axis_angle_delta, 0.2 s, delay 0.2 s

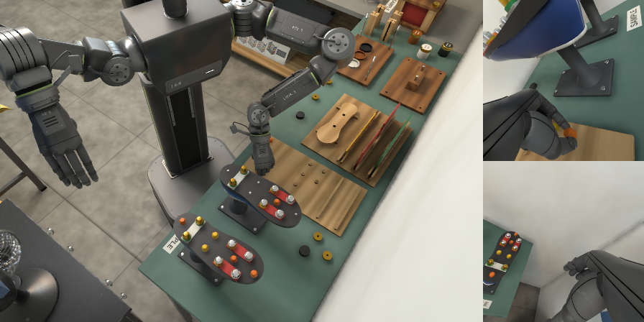R 434 -368 476, 0 0 -100, 100 0 0, 81, tips 13 -10 103, 18 89 104, 3 90 105, -11 90 102, -24 88 86. L 414 60 46, 0 0 -100, -94 35 0, 5, tips 13 -26 105, 13 -50 106, 6 -37 56, -8 -34 50, -18 -34 45. Base. Camera 891 -315 1015, -47 30 -83, 52 85 2

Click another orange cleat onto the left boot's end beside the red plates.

right position: 0.0 0.0 0.0
left position: 0.8 -0.1 10.9; rotation: 1.00 0.05 -0.03 0.1; gripper: 0.0; thumb: 0.1 -0.8 -0.2; index: 0.1 0.8 -0.2; middle: 0.0 0.0 0.0; ring: 0.0 0.1 0.1; little: 0.0 0.0 0.0
base: 0.0 0.0 0.0
